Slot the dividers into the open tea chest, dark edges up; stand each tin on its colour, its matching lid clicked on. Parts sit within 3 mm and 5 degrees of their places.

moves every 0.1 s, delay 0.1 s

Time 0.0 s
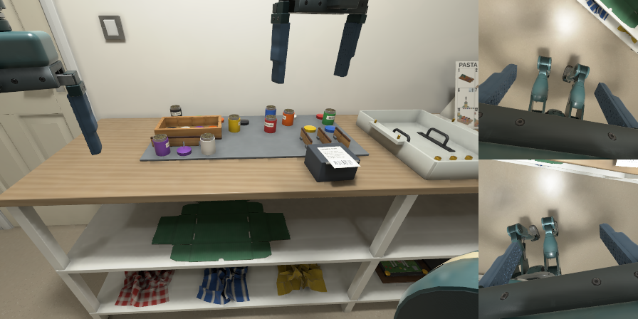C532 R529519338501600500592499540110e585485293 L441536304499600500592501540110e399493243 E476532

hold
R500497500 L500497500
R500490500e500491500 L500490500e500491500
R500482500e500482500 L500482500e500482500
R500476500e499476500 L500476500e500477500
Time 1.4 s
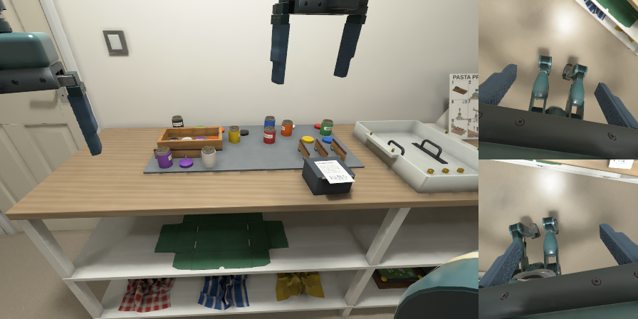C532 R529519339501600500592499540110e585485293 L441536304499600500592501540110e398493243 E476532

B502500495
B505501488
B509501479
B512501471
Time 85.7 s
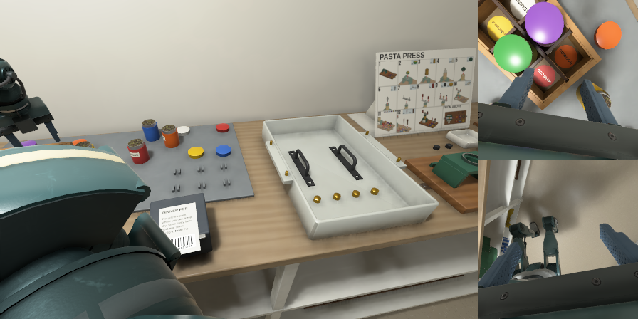C539 R615516243500600499571499429110e593482175 L368588376479596520570501571066e389543291 E545539

L552500527501510500500e506501521
L553500527501511500500e507500522
L552500526501511500500e508499522
L553500526501511500500e510498526
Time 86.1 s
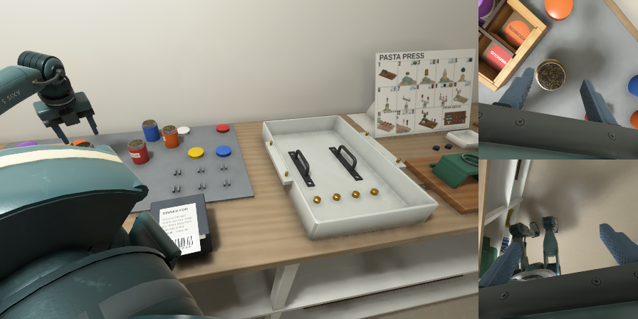C539 R615517243500600499571499429110e593482174 L392588389482595524581500559066e392543300 E545539

L553499527501511500500e512498527
L552500527501512500500e514498528
L552500527501512500500e516498529
L553500527501511500500e519497531
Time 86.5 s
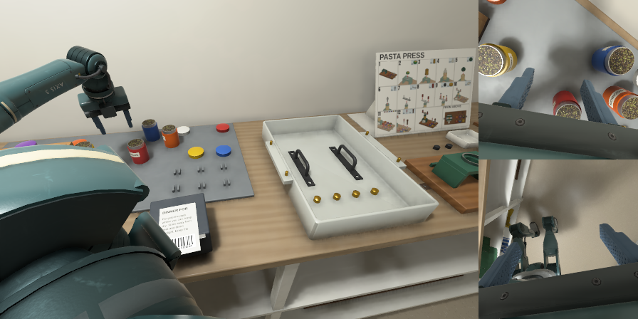C539 R615517243500600499571499430110e593482174 L411588399486595527589500546066e397542312 E545539

L553500527500511500500e522497532
L553499527501512500500
L552499526501512500500
L552500526501511500500
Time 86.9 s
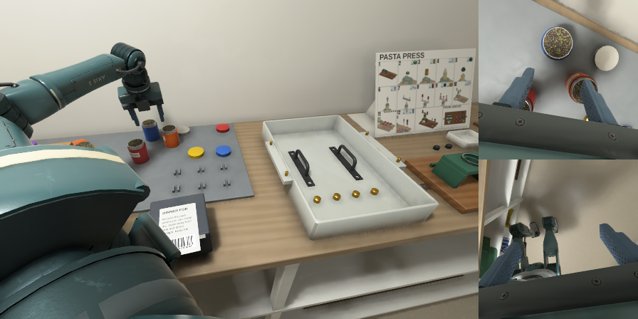C539 R615517243500600499571499429110e593482174 L433588410490595530595500531066e407541325 E545539

L553500527501511500500
L553500527501511500500
L553499526501511500500
L553499526501511500500
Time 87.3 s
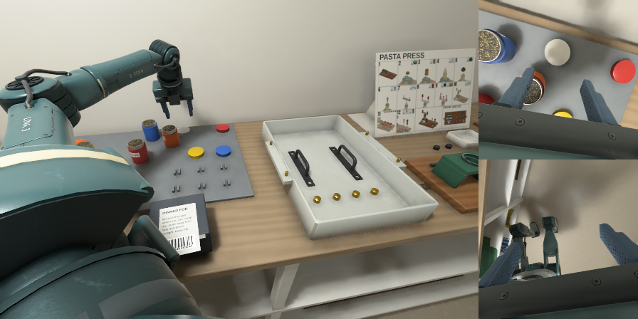C539 R615517243500600499571499429110e593482174 L458588422496595532599500514066e422540337 E545539

L553500526501510500500
L552502526501510500500e550497521
L550503525502510500500e551497518
L541505521502509500500
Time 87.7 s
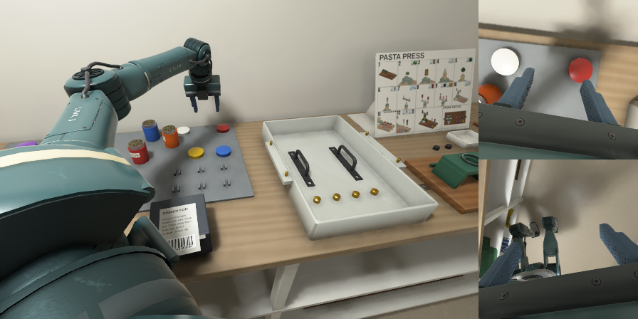C539 R615517243500600499571499429110e593482174 L479589433500594533600500499066e443540347 E545539

L529508515501508501500
L515506508501505500500
L505503502501502500500
L499500500
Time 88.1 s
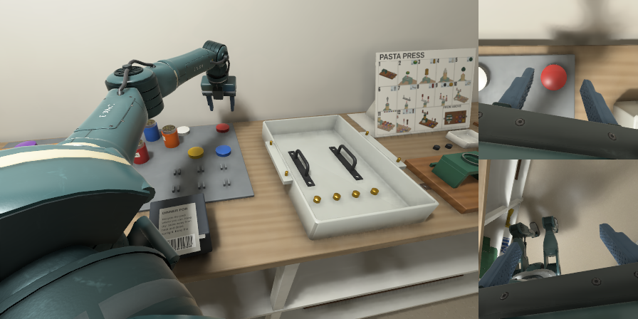C539 R615517243500600499571499429110e593482174 L485591435502594534600500493066e452540349 E545539

hold
L499502500
L499512499
L499524498
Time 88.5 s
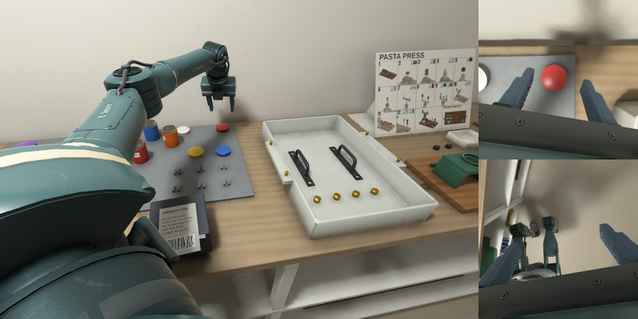C539 R615517243500600499571499429110e593482174 L485593435502594534600500493066e451541349 E545539

L499535498
L499538499
L499533499
L500523500
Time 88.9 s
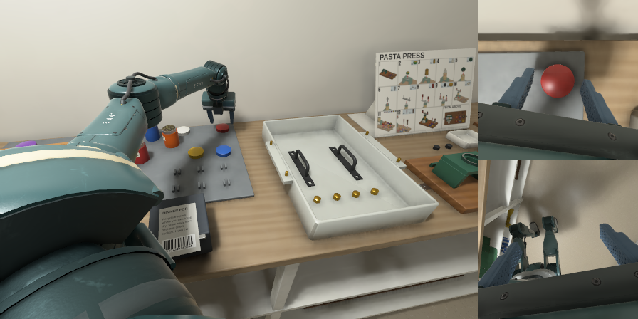C539 R615517243500600499571499429110e593482174 L484607435502594534600500493066e451547348 E545539

L501512500
hold
hold
L499499500500500500474
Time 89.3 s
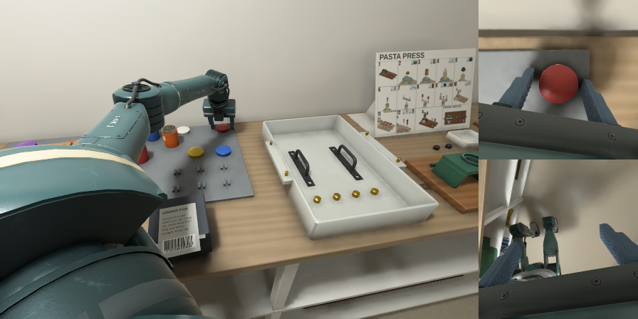C539 R615517243500600499571499429110e593482174 L484610435502594534600500493066e452548348 E545539

hold
hold
hold
hold
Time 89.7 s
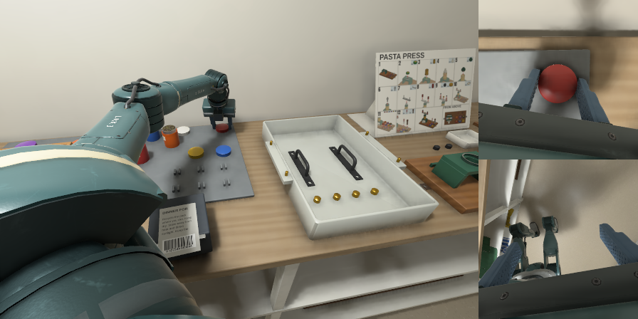C539 R615517243500600499571499429110e593482174 L484610435502594534600500493051e452548348 E545539

hold
L499488499
L497474498
L490462493500499500500
L482458487500498500500
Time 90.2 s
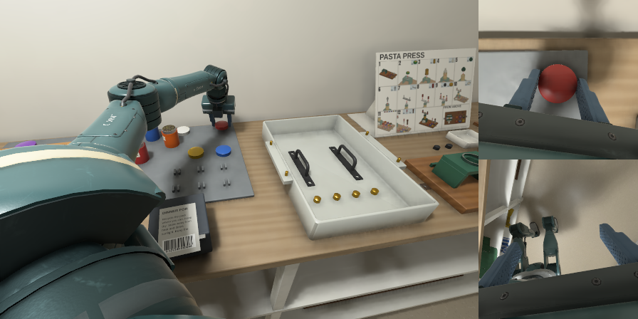C539 R615517243500600499571499429110e593482174 L483603434502594534600500493051e447544348 E545539

L471463479500494500500
L464472474499490500500
L459483471499488500500
L457490470499488500500
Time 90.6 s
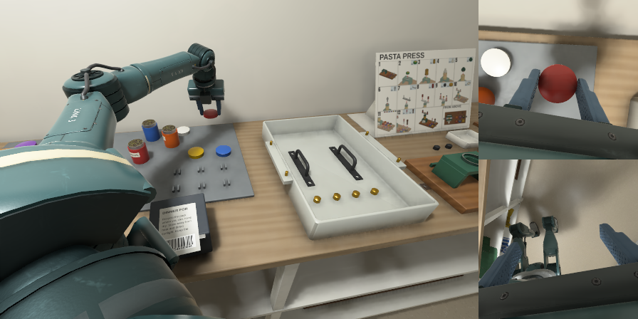C539 R615517243500600499571499429110e593482174 L471589425499594535600500503051e429540341 E545539

L455496468500489500500
L455499468500490500500
L455501468499490500500
L456501468499490500500
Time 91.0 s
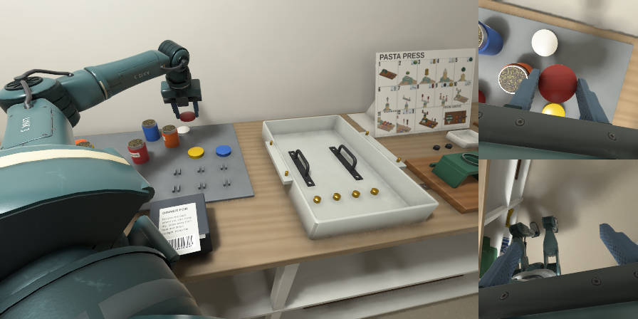C539 R615517243500600499571499429110e593482174 L452587412493594534598500519051e412541330 E545539

L456501468499490500500
Re500500500 L455500468499491500500e471505465
L455501469499492500500
L458502470500492500500
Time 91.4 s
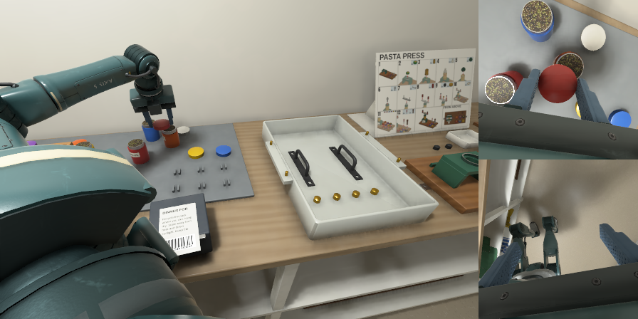C539 R615517243500600499571499429110e593482174 L432588397489594532594500533051e399542315 E545539

L465502475500491500500
L475503481500491500500
L487503490
L495501497
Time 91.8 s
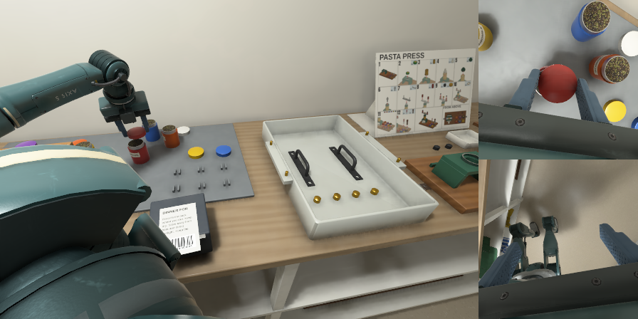C539 R615517243500600499571499429110e593482174 L421589389485594531590500544051e394542305 E545539

hold
hold
L501506498499499500500
L502512495
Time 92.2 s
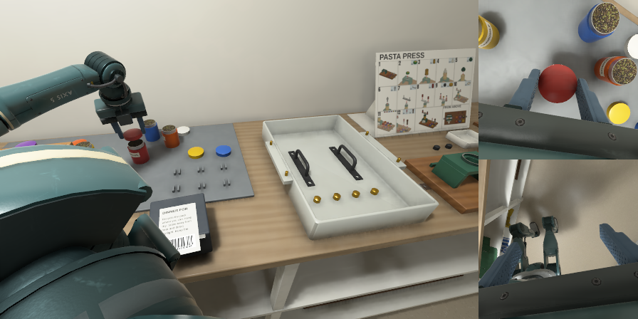C539 R615517243500600499571499429110e593482174 L420589389485594531590500543051e394542305 E545539

L502514496499500501500e499502497
L501512498e499503498
L500512500e500504499
L500513500e500501500
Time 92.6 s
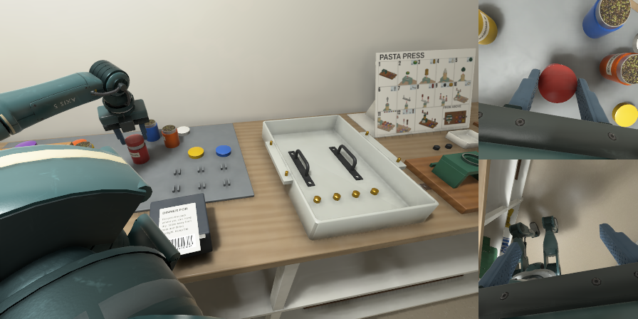C539 R615517243500600499571499429110e593482174 L421594387484594530590501544051e394543305 E545539

L500513500
L500514499
L500515500
hold
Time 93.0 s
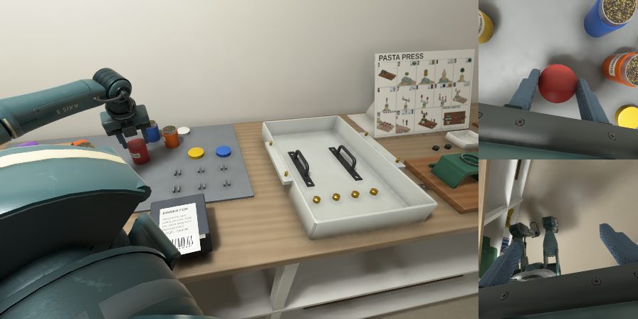C539 R615517243500600500571500429110e593482175 L421597388484594531590501544052e393543305 E545539

hold
L499505500
L499501500499500499510
L499500500499500500509
L500500501
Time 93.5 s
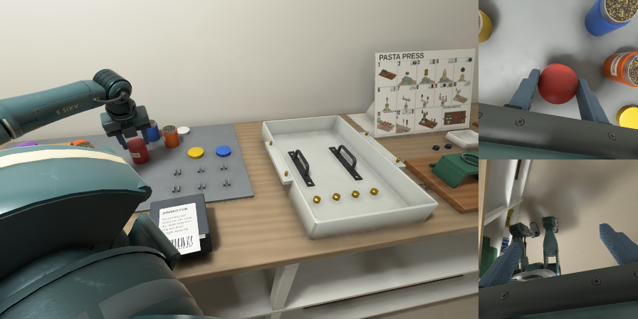C539 R615517243500600499571499429110e593482174 L421597387484594530590501544058e393543304 E545539

hold
L500498500
L500493500
L500488500
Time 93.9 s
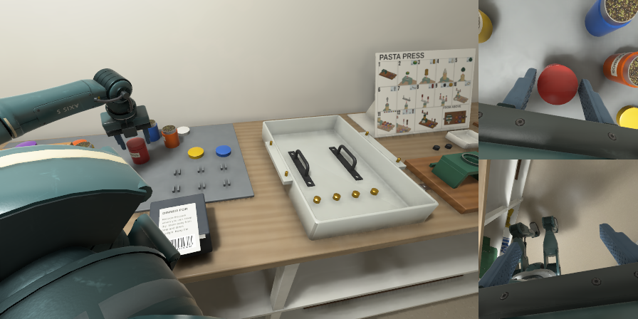C539 R615517243500600499571499429110e593482174 L421597387484594530590501544060e394542305 E545539

L499487501
L498489503
L498494502
hold
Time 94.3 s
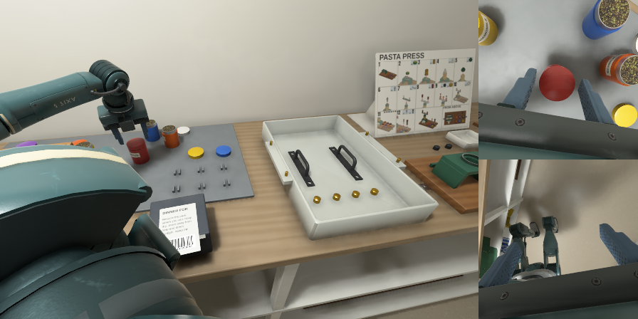C539 R615517243500600499571499429110e593482174 L420592388484594530590501544060e394542305 E545539

L500500500
L500500500500500500466
hold
hold
hold
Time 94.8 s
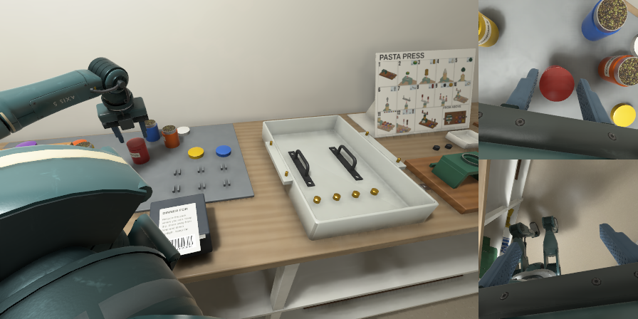C539 R615517243500600499571499429110e593482174 L420592388484594530590501544046e394542305 E545539

hold
hold
L500501500
L500507500
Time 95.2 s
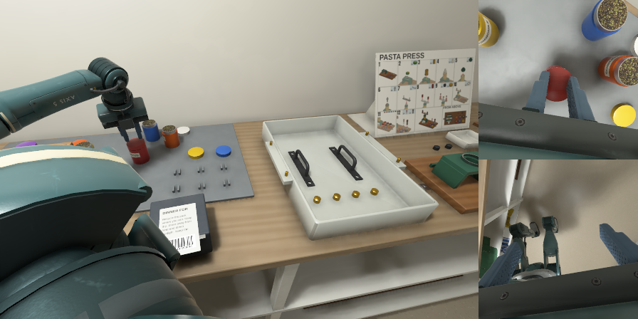C539 R615517243500600499571499429110e593482174 L420592388484594530590501544026e394542305 E545539

L500514500
L500517500e501503501
L500520500
L500522500
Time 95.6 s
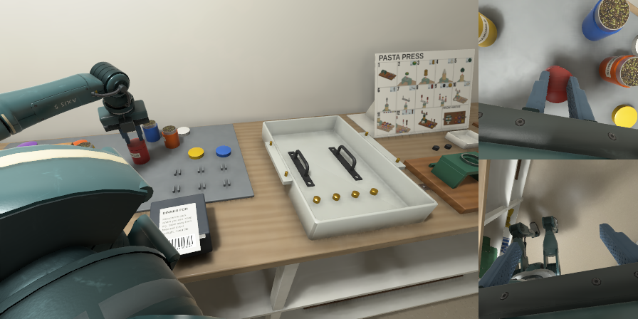C539 R615517243500600500571500429110e593482175 L420593389484593532590501544026e393543306 E545539

hold
hold
hold
L500524500
L500525500
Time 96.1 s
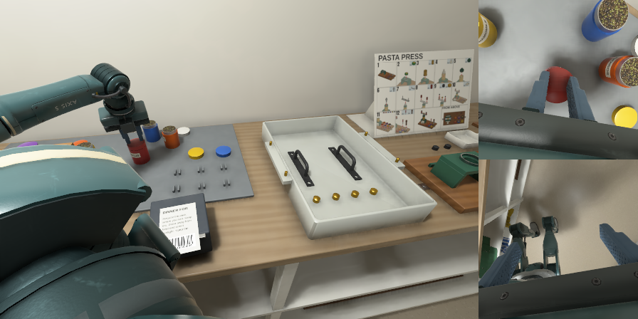C538 R615517243500600500571500429110e593482176 L420593390483593533590501544026e393543306 E545539

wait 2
L500527501
L500529501
hold
L499505504499500500500
